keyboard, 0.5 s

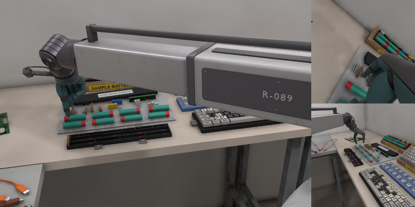R -278 452 902, 1 100 -5, -9 5 99, 29, tips 15 14 122, 16 80 123, 6 36 87, -9 31 78, -19 32 70. Base. Camera 494, -2 44 90, 100 4 0

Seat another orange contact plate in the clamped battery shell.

> a9 f9 w48 i2 e1 x1
